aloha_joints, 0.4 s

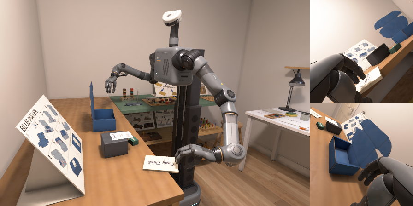R joints -25 44 25 132 83 -72 -35, 405 -345 174, 12 14 -98, 70 69 18, 50, tips 17 14 123, 27 80 125, 6 80 124, -13 40 67. L joints -30 39 15 60 -32 76 53, 303 524 16, 60 -35 -72, -62 37 -69, 42, tips 17 -18 124, 26 -76 125, 6 -76 125, -15 -76 121. Torso joints 748. Base. Camera 728 1056 452, -45 -86 -25, -89 45 4
[-0.526, 0.682, 0.255, 1.042, -0.552, 1.320, 0.930, 0.43, 0.017, -0.018, 0.124, 0.026, -0.076, 0.125, 0.006, -0.076, 0.125, -0.015, -0.076, 0.121, -0.442, 0.776, 0.432, 2.310, 1.445, -1.256, -0.606, 0.52, 0.017, 0.014, 0.123, 0.027, 0.080, 0.125, 0.006, 0.080, 0.124, -0.013, 0.040, 0.067, 0.748, 0.000, 0.000, 0.000]

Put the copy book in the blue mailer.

[-0.496, 0.677, 0.242, 0.992, -0.541, 1.346, 0.910, 0.44, 0.017, -0.018, 0.124, 0.026, -0.077, 0.125, 0.006, -0.076, 0.125, -0.016, -0.077, 0.121, -0.441, 0.777, 0.430, 2.309, 1.444, -1.256, -0.605, 0.52, 0.017, 0.014, 0.123, 0.027, 0.080, 0.125, 0.006, 0.080, 0.124, -0.013, 0.040, 0.067, 0.748, 0.000, 0.000, 0.000]
